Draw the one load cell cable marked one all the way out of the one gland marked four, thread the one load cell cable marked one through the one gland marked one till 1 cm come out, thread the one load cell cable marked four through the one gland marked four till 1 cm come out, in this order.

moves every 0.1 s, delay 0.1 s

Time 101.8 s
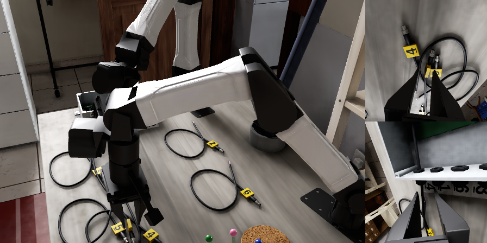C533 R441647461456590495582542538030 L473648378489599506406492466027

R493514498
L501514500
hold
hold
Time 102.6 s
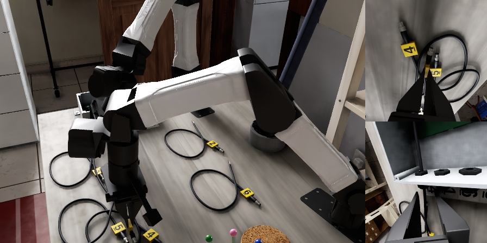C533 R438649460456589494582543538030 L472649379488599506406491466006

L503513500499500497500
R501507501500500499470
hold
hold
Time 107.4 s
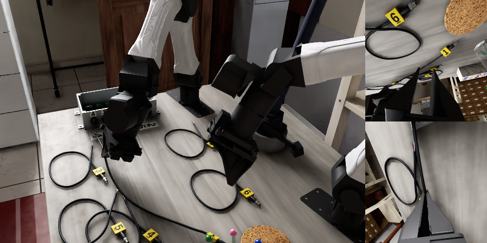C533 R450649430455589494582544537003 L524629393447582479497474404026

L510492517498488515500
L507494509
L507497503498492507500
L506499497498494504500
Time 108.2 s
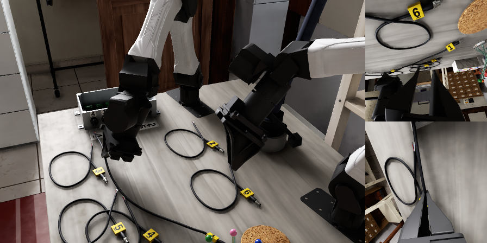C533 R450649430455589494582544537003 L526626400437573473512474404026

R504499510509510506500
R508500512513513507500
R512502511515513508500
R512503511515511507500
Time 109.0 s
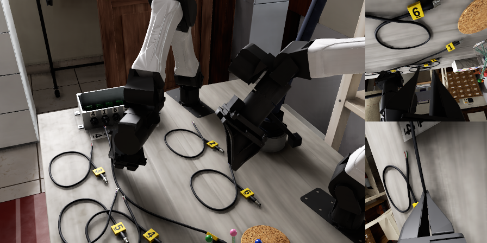C533 R454650433450586512583544533003 L526626400437573472512474404026

hold
hold
R499500500503501502500
hold
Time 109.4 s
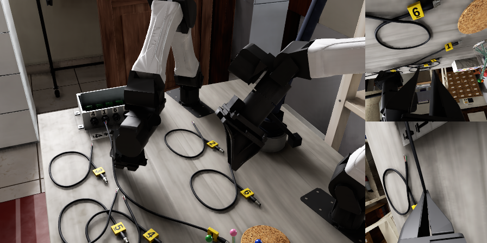C533 R454650434450585515584544533003 L526626400437573472512474404026

R499501499
hold
hold
R500503501501501499500
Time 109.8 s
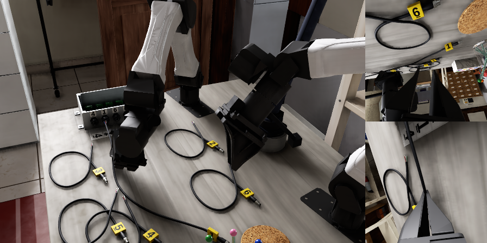C533 R454650434449585516584544533003 L526626400437573472512474404026

R501506505501503495500
R501507507501504493500
R501508509501504492500
hold
R500506506
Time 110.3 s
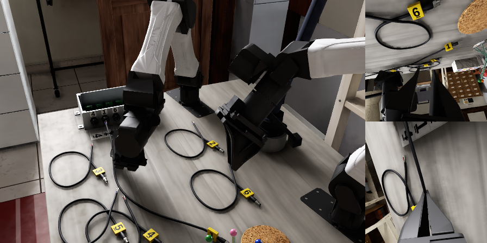C533 R454650435452586517585542531003 L526626400437573472512474404026

R500504504501502496500
hold
hold
hold
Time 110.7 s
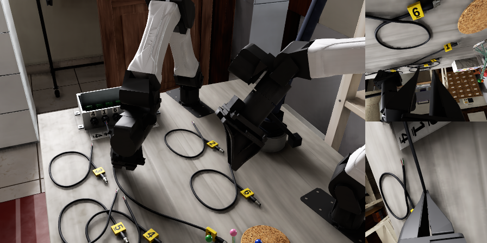C533 R454651436455587517587539530003 L526626400437573472512474404026

R500503502499504499500
R500503502498505500500
R499503502499504500500
R498502502500502500500
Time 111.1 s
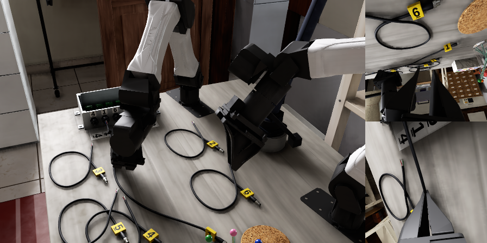C533 R454651436455588518587539528003 L526626400437573472512474404026

hold
hold
hold
R498501502
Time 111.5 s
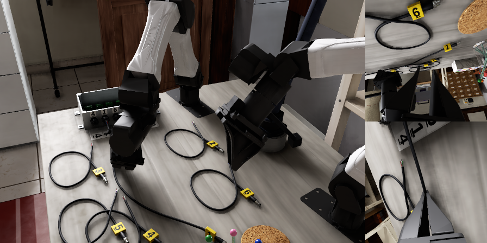C533 R454651436455588517587539529003 L526626400437573472512474404026

R496500503501502501500
R494500504501503502500
R495501505500504500500
R495502505
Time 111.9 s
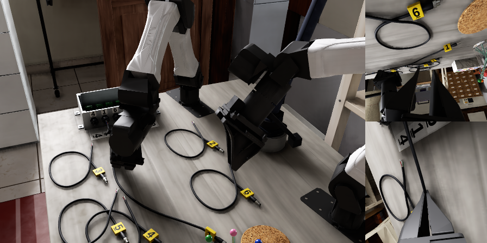C533 R453651436455588518588540527003 L526626400437573472512474404026

R493501506500505501500
R491500507501504502500
R492500506501504502500
hold
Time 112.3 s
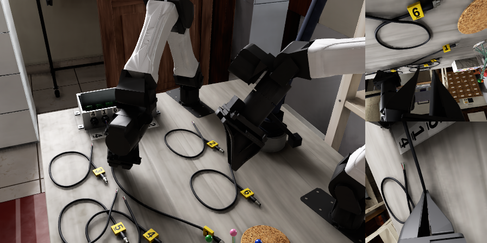C533 R452651437455588519588540525003 L526626400437573472512474404026

R494499504
hold
hold
hold
R498498503499499501500
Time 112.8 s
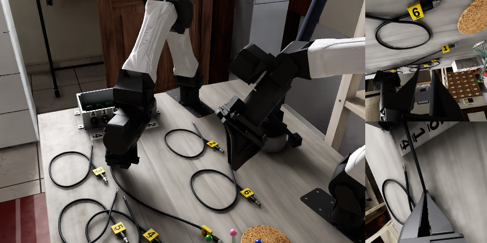C533 R451651438455587519589540524003 L526626400437573472512474404026

R499497503497497500500
R499496506496495499500
R499495509496494499500
R498492511495493499500
R497491511494493499500
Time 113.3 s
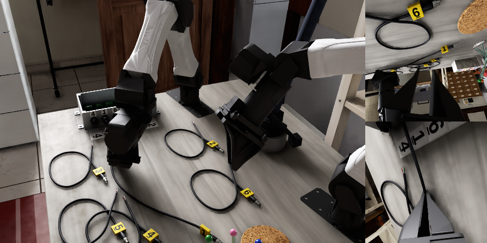C533 R452652440456588518588539526003 L526626400437573472512474404026

R497493513495493499500
R496495515495493499500
R496495516
R495495516495494499500
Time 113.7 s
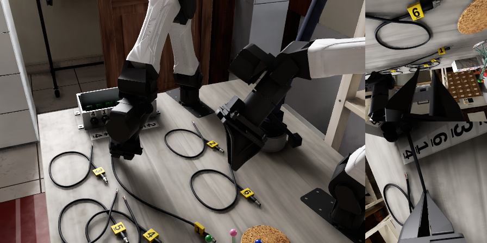C533 R451650444455588514587540529003 L526626400437573472512474404026

R494495516
R493495516495495499500
R493496515
R493496514
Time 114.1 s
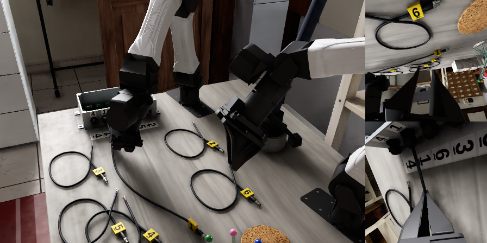C533 R450650449456589511586540531003 L526626400437573472512474404026

R495497511
R496497507497498500500
hold
hold
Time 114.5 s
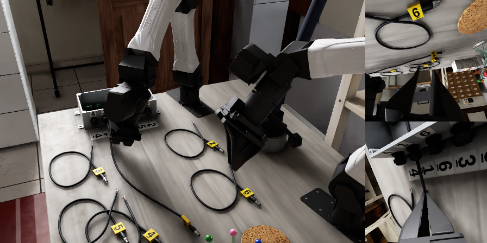C533 R449649453456589509586539532003 L526626400437573472512474404026

hold
hold
hold
hold
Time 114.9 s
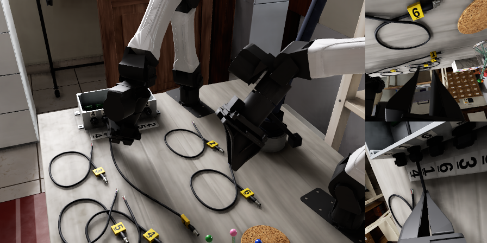C533 R449649453456589508586540532003 L526626400437573472512474404026

R500497502498500500523
R501495502499501500500
R503486501
R507476497498502501500
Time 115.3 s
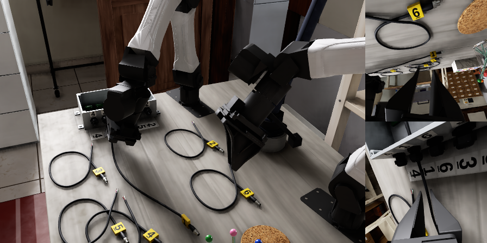C533 R449649453456589508586540532026 L526626400437573472512474404026

R515468485495501498500
R522464469492499495500
R528474450490495491500
R533488437490493487500
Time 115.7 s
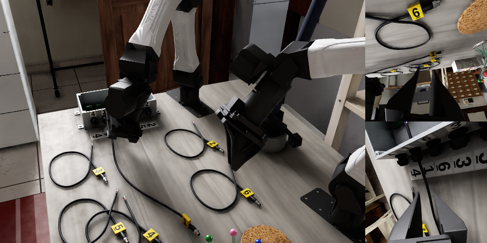C533 R451645452456590508586539532026 L526626400437573472512474404026

R536501430491491484500
R537511426493490482500
R537515424494488482500
R536512422493487482500
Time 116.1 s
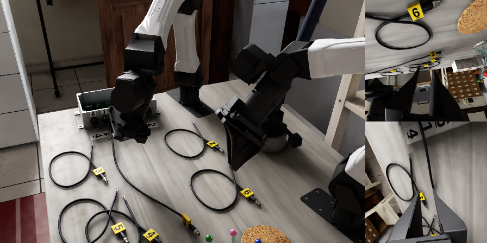C533 R457640434463593495586536535026 L526626400437573472512474404026

R535507421491487483500
R535505420490487483500
R535506422490487483500
R535507424491487484500
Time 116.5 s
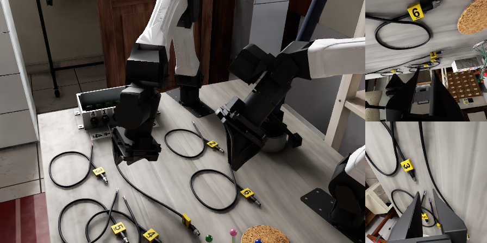C533 R465642412476596483586529541026 L526626400437573472512474404026

R533509430492488485500
R530511436494489487500
R525514447495491489500
R520517458497492492500
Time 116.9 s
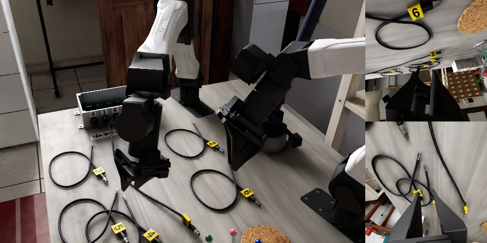C533 R472642391489595471585524547026 L526626400437573472512474404026

R514520470498494494500
R510521480
R507523491502497497500
R506524499503498498500
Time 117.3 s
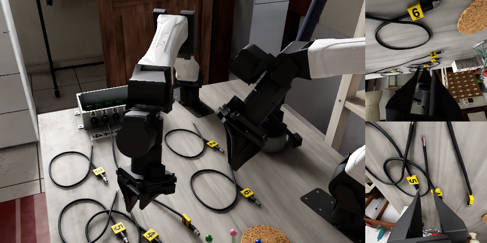C533 R476644380496594466584522550026 L526626400437573472512474404026

R505520501503498498500
hold
hold
R503519500502500500500
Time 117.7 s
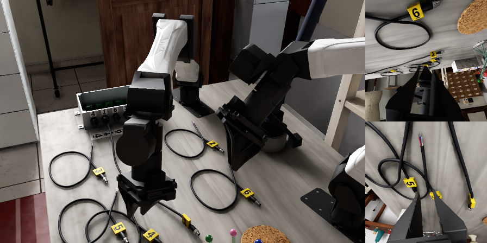C533 R477647380497594467584520550026 L526626400437573472512474404026

R501524499502501501500
R501530498
R501534498503501501500
R501535499
R501533500
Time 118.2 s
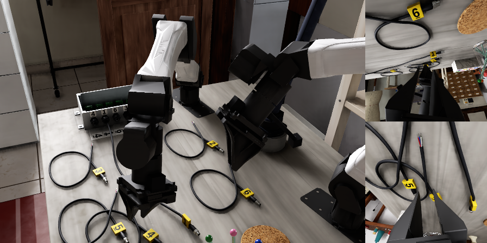C533 R476649379497594467584521550026 L526626400437573472512474404026

R502528500503501501500
R502523500
hold
hold
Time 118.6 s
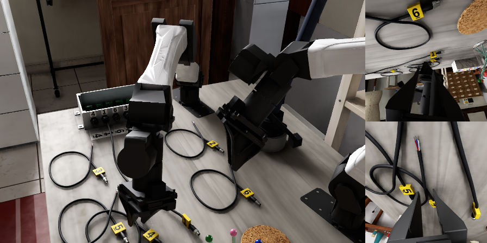C533 R476652379496595468584521550026 L526626400437573472512474404026

hold
hold
R502522500502501500474
hold
hold
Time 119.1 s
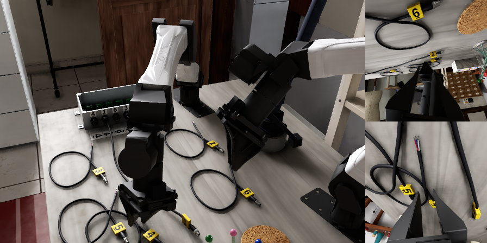C533 R477653379496594468584521550015 L526626400437573472512474404026

hold
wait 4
R502499499500501501500
R503480496497502502500
R507473494496503502500
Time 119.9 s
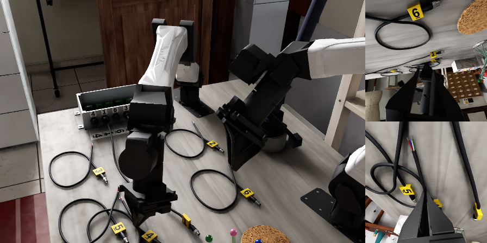C533 R476653379495594467584522549004 L526626400437573472512474404026

R514469493
R521466491495502502500
R527467490494501502500
R527471492
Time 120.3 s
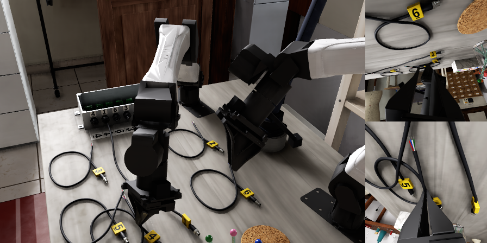C533 R479650377494594465585523548004 L526626400437573472512474404026

R524473494495500502500
R517473495
R510473495
hold
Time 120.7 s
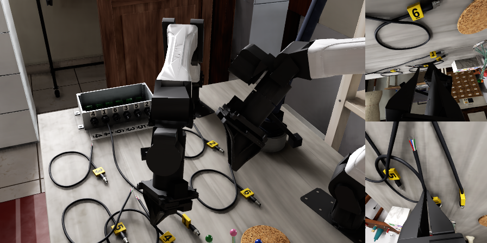C533 R486649376494593465584524549004 L526626400437573472512474404026

hold
hold
hold
hold
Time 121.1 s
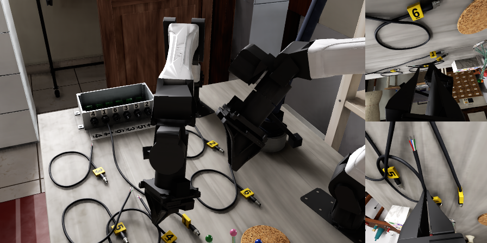C533 R486648376493593465584524548004 L526626400437573472512474404026

R501477496
hold
hold
R503475496493499497500
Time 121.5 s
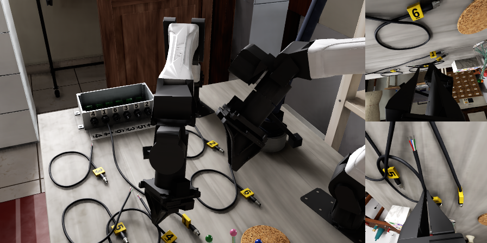C533 R486648376493593465584525548004 L526626400437573472512474404026

R505472495492498493500
R505462496489499491500
R505452496486500489500
R508442496485501490500
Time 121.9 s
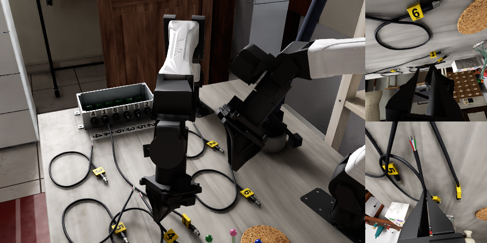C533 R487645376496593462585523548004 L527626400437573472512474404026

R511436494485502492500
R516437492486502496500
R520444492488502499500
R520452493490502501500
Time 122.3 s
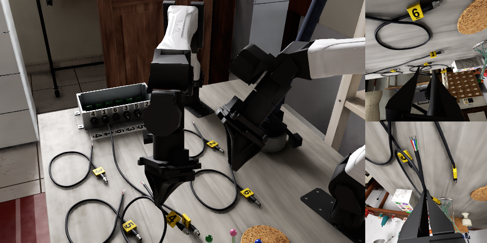C533 R488633376501589454586523545004 L527626400437573472512474404026

R521460495
R517466498
R510471499
hold
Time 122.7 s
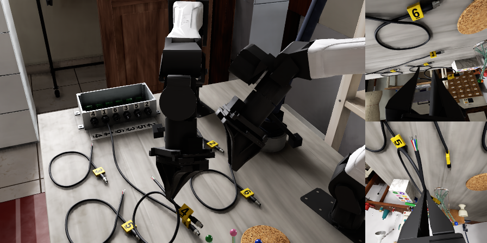C533 R494628374501587450586524545004 L527626400437573472512474404026

R501478500496502501500
hold
hold
hold
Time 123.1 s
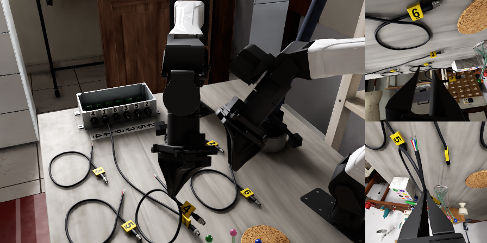C533 R495626374501586449586525544004 L527627400437573472512474404026

hold
hold
hold
hold
